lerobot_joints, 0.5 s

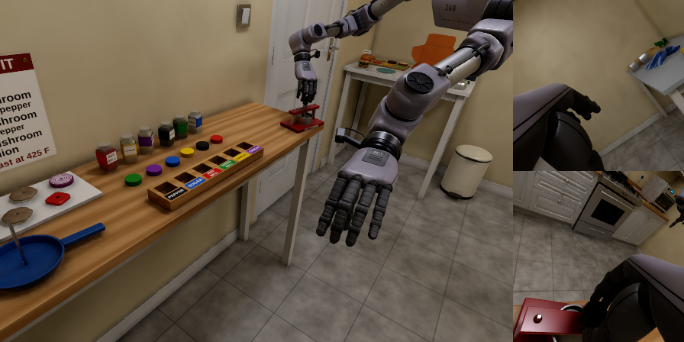R joints -16 57 113 87 -71 -67, 334 -381 983, -1 -1 -100, 18 98 -1, 31, tips 14 23 125, 22 69 126, 5 69 127, -13 67 121, -32 66 109. L joints 71 8 2 115 23 -106, 807 375 1060, 40 27 -88, -76 -44 -48, 96, tips 15 12 123, 26 -105 124, 5 -106 125, -16 -106 122, -40 -102 103. Torso joints 695. Base. Camera 1117 652 1383, -42 -75 -51, -89 45 8
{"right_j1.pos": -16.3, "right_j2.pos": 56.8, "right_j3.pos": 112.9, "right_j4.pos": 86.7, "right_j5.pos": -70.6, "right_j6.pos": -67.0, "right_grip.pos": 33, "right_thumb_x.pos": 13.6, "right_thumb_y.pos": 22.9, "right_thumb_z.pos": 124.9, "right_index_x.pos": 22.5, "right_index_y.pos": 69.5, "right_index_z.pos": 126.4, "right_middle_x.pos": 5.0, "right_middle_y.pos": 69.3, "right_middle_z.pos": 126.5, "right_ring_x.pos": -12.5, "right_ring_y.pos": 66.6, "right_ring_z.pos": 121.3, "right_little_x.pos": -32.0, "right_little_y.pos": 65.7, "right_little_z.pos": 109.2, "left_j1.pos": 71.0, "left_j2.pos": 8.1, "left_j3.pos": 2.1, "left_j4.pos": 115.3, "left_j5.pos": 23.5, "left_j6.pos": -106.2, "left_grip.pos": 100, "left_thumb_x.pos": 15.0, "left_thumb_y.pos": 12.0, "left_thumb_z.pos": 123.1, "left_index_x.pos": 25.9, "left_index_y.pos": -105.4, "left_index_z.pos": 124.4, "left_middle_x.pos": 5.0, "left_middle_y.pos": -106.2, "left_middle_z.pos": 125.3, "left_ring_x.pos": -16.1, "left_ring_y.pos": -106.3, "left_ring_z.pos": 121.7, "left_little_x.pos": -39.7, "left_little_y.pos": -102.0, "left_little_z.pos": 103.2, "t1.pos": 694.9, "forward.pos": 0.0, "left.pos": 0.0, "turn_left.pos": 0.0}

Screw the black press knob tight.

{"right_j1.pos": -37.9, "right_j2.pos": 58.2, "right_j3.pos": 125.1, "right_j4.pos": 40.1, "right_j5.pos": -37.9, "right_j6.pos": 6.6, "right_grip.pos": 17, "right_thumb_x.pos": 16.8, "right_thumb_y.pos": 39.6, "right_thumb_z.pos": 120.3, "right_index_x.pos": 21.5, "right_index_y.pos": 60.1, "right_index_z.pos": 122.9, "right_middle_x.pos": 5.0, "right_middle_y.pos": 64.3, "right_middle_z.pos": 123.6, "right_ring_x.pos": -12.3, "right_ring_y.pos": 63.5, "right_ring_z.pos": 121.2, "right_little_x.pos": -31.9, "right_little_y.pos": 65.2, "right_little_z.pos": 109.2, "left_j1.pos": 71.0, "left_j2.pos": 8.1, "left_j3.pos": 2.1, "left_j4.pos": 115.2, "left_j5.pos": 23.5, "left_j6.pos": -106.1, "left_grip.pos": 100, "left_thumb_x.pos": 15.0, "left_thumb_y.pos": 12.0, "left_thumb_z.pos": 123.1, "left_index_x.pos": 25.9, "left_index_y.pos": -105.4, "left_index_z.pos": 124.4, "left_middle_x.pos": 5.0, "left_middle_y.pos": -106.2, "left_middle_z.pos": 125.3, "left_ring_x.pos": -16.1, "left_ring_y.pos": -106.3, "left_ring_z.pos": 121.7, "left_little_x.pos": -39.7, "left_little_y.pos": -102.0, "left_little_z.pos": 103.2, "t1.pos": 694.6, "forward.pos": 0.2, "left.pos": 0.0, "turn_left.pos": 0.0}
